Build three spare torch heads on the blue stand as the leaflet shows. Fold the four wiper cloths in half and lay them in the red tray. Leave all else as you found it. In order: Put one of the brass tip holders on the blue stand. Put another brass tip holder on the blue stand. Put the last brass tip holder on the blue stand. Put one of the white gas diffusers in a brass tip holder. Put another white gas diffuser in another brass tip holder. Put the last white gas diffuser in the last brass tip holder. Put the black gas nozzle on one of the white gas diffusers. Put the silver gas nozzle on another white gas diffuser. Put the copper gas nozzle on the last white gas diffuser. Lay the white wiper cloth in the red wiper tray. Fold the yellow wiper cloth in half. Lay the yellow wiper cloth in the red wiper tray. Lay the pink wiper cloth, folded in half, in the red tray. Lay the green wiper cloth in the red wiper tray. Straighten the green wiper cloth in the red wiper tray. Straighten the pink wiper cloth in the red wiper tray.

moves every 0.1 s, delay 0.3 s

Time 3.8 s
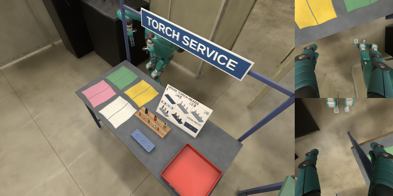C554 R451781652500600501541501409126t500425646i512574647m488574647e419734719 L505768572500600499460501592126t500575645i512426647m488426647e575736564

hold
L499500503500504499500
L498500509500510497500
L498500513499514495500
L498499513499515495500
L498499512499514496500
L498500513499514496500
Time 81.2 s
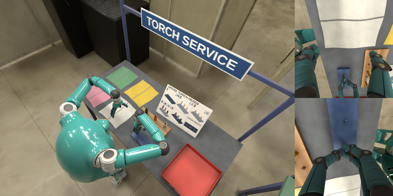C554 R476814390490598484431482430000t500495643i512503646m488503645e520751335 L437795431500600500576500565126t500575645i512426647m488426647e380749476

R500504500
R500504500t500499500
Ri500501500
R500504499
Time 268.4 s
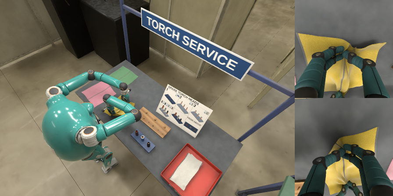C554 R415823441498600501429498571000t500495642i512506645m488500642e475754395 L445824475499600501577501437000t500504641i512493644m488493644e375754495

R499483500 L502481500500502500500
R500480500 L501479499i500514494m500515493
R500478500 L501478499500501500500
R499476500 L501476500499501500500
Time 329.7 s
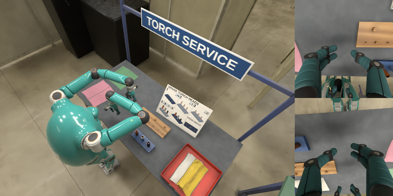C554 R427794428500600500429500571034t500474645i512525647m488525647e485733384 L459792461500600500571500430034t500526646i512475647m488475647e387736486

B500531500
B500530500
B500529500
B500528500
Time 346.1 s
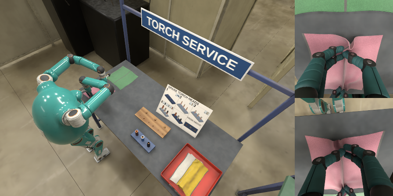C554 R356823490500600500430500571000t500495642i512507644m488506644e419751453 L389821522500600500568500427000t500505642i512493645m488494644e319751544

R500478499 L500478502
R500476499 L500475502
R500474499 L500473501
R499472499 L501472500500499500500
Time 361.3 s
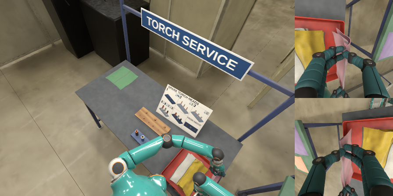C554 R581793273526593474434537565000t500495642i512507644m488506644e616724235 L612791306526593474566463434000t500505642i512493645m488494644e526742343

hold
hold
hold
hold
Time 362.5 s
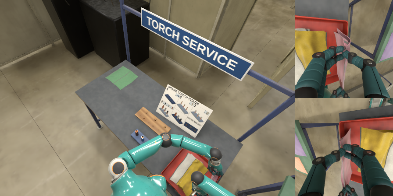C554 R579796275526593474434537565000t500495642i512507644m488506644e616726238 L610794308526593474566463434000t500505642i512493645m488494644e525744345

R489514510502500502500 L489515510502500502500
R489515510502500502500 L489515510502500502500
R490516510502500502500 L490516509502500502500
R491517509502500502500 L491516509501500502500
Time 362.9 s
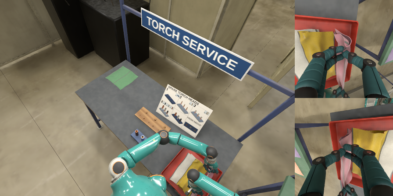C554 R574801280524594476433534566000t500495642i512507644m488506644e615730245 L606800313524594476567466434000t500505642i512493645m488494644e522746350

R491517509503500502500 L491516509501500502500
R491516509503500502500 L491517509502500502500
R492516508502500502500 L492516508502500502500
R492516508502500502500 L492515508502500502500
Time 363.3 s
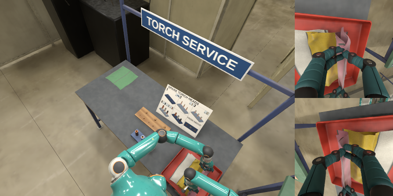C554 R569810285521596479432529567000t500495642i512507644m488506644e613737251 L601808318521596479568470433000t500505642i512493645m488494644e518750355

R492514508502500502500e497507507 L492514508502500502500
R493511507502500502500 L493511507502500502500
R496506504 L496506504
hold
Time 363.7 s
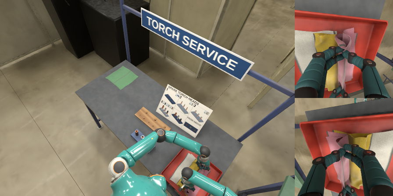C554 R565816288518597482431526568000t500495642i512507644m488506644e613741254 L597814321518597482569474432000t500505642i512493645m488494644e517752356

hold
hold
hold
hold
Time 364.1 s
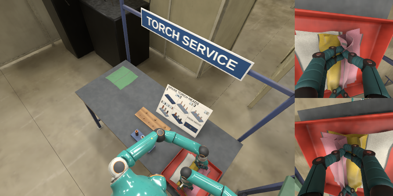C554 R564818290517597483431524568000t500495642i512507644m488506644e612743256 L596816322517597483569476432000t500505642i512493645m488494644e516753357

hold
R497500503499500499500 L497501503499500499500
R494501505 L494501505
R493501507499500499500 L493501507498500499500
R494501506498500498500i500486494 L494501506498500498500
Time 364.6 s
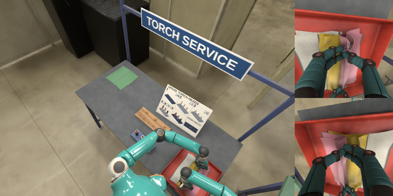C554 R564818290517597483431524568000t500495642i512507644m488506644e612743256 L596816322517597483569476432000t500505642i512493645m488494644e516753357

R496501504t500509495i500493496m500493496 L496501505t500492496i500508496m500507497
R496500503t500494501i500505500m500505500 L497500504t500506501i500496500m500495500
R496500503t500484503i500513502m500514502 L497500503t500516504i500487502m500486502
R497500503t500482504i500515502m500515502 L497500503t500518504i500485502m500485502
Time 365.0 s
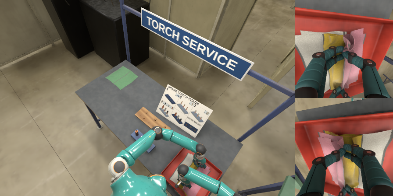C554 R561819293520596480432528568000t500495642i512507644m488506644e609743261 L593817325520596480568472432000t500505642i512493645m488494644e512754361

R497499504i500511502 L497500503t500513503i500489502
R497498504t500495501i500505501m500505501 L497499503t500505501m500495501
R497497503 L497496503i500499500
R497494502t500496500i500504500m500504500 L497493503t500504500i500496500m500496500
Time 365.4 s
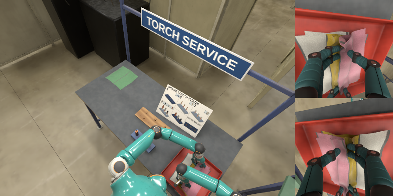C554 R560819294520596480432528568021t500481645i512518646m488518646e608744263 L592817326520596480568472432021t500520645i512481646m488482646e511754362

R498489502502500502500 L498489502501500501500
R498484502503500503500 L498484502503500503500
R499478501505500504500 L499478501505500505500
R500474500506500506500 L500474500506500507500
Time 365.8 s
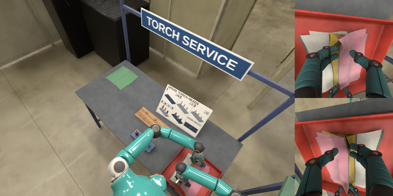C554 R558816295519596481432527568029t500476646i512523647m488523647e607743265 L590814328519596481568473432030t500524646i512477647m488477647e509753364

R501470498507500507500 L501471499507500508500
R502468498507500508500 L502468498508501508500
R503468498507500508500 L502468498508501508500
R503470497507500508500 L502471497507500508500
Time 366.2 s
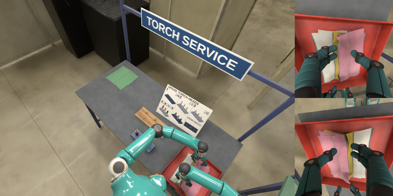C554 R558806296512599489430516570034t500474646i512525647m488525646e610738259 L590804328512599488570483431034t500526646i512475647m488475646e512746362

R502482498505500505500 L502482498505500505500
hold
hold
R499500501
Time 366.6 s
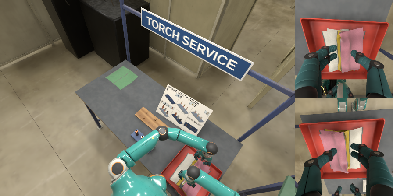C554 R559793295500600500429500571034t500474646i512525647m488525646e614732247 L590791327500600499571499430034t500526646i512475647m488475646e519735353

hold
hold
hold
hold
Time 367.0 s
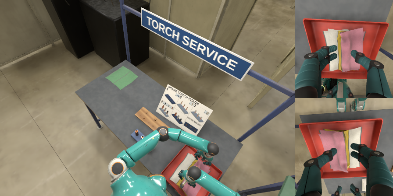C554 R559793295500600500429500571034t500474646i512525647m488525646e615731245 L590791328500600500571500429034t500526646i512475647m488475646e520734351

R500500499
R500500499
hold
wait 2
B500502500
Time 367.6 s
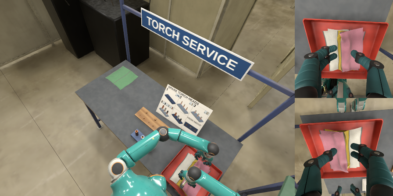C554 R559793295500600500429500571034t500474646i512525647m488525646e615731245 L591791327500600500571500429034t500526646i512475647m488475646e520734351

B500503500
B500505500
B500506500
B500508500
B500510500
B500511500
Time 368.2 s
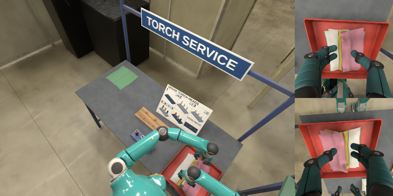C554 R558793296500600500429500571034t500474646i512525647m488525646e614731246 L590791328500600500571500429034t500526646i512475647m488475646e519734352

B500512500
B500514500
B500516500
B500517500
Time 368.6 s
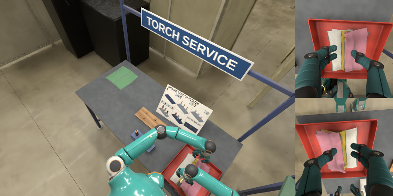C554 R555793299500600500429500571034t500474646i512525647m488525646e611731249 L587791331500600500571500429034t500526646i512475647m488475646e516734355

B500518500
B500520500
B501521500
B501522500
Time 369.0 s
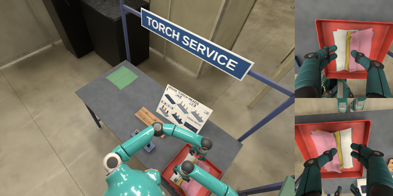C554 R550793303500600500429500571034t500474646i512525647m488525646e606731254 L582791336500600500571500429034t500526646i512475647m488475646e512734360

B500524500
B500526500
B500527499
B500527499
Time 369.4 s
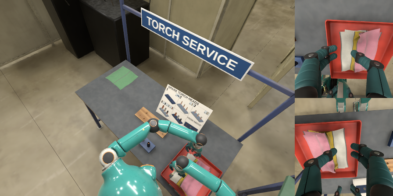C554 R543793311500600500429500571034t500474646i512525647m488525646e598731262 L575791344500600500571500429034t500526646i512475647m488475646e503734369

B500528500
B500530500
B500531500
B500532500
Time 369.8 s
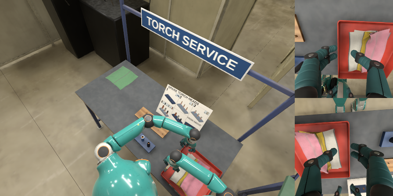C554 R535793318500600500429500571034t500474646i512525647m488525646e591731268 L567791351500600500571500429034t500526646i512475647m488475646e497734375

B500533500
B501534500
B501535500
B500536500
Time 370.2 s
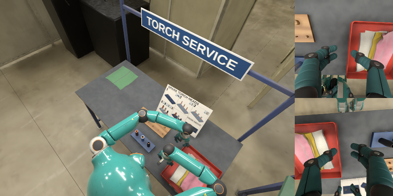C554 R526793328500600500429500571034t500474646i512525647m488525646e582731278 L558791360500600500571500429034t500526646i512475647m488475646e487734385

B500536500
B500537500
B500537500
B500538499
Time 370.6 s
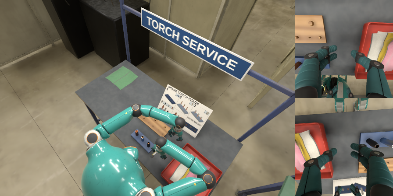C554 R515793339500600500429500571034t500474646i512525647m488525646e571731289 L547791372500600500571500429034t500526646i512475647m488475646e476734396

B500539499
B501539500
B501539500
B500540500
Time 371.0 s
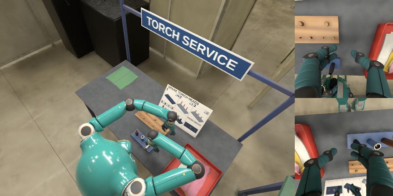C554 R503793351500600500429500571034t500474646i512525647m488525646e559731301 L535791383500600500571500429034t500526646i512475647m488475646e465734407

B500540500
B500540500
B500540500
B500541500
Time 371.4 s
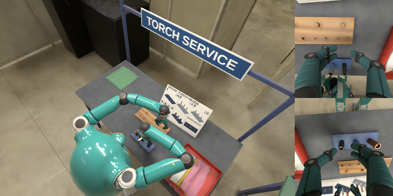C554 R491793363500600500429500571034t500474646i512525647m488525646e547731313 L523791396500600500571500429034t500526646i512475647m488475646e453734420

B501541500
B501540499
B500540499
B500540500
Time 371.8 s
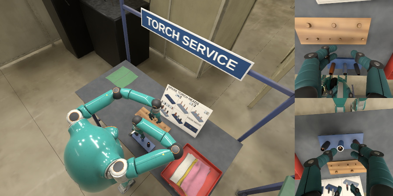C554 R477793377500600500429500571034t500474646i512525647m488525646e531731329 L509791410500600500571500429034t500526646i512475647m488475646e437734436

B500540500
B500540500
B500539500
B500538500
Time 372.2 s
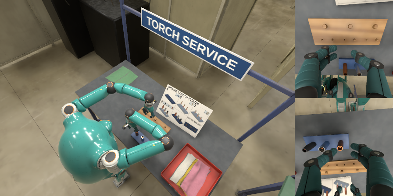C554 R466793388500600500429500571034t500474646i512525647m488525646e522731338 L498791421500600500570500429034t500526646i512475647m488475646e428734445

B500538500
B501538500
B501537500
B500536500
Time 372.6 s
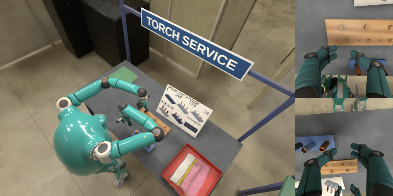C554 R452793402500600500429500571034t500474646i512525647m488525646e506731354 L484791435500600500570500429034t500526646i512475647m488475646e412734461

B500536500
B500535499
B500534499
B500533500
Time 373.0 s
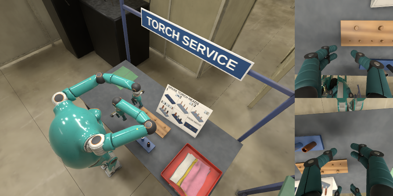C554 R441793414500600500429500571034t500474646i512525647m488525646e495731365 L473791447500600500570500429034t500526646i512475647m488475646e401734472

B500533500
B500532500
B501530500
B501529500
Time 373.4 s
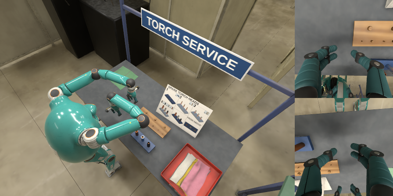C554 R430793425500600500430500571034t500474646i512525647m488525646e485731376 L462791457500600500570500429034t500526646i512475647m488475646e391734483

B500528500
B500527500
B500526500
B500524500
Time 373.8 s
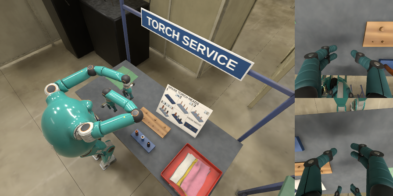C554 R422793433500600500430500571034t500474646i512525647m488525646e478731383 L454791466500600500570500429034t500526646i512475647m488475646e384734490

B500523500
B500522500
B500520500
B500519500
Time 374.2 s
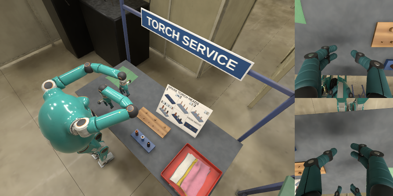C554 R413793442500600500430500571034t500474646i512525647m488525646e468731393 L445791475500600500570500429034t500526646i512475647m488475646e374734500

B500517500
B500516500
B500515500
B500513499
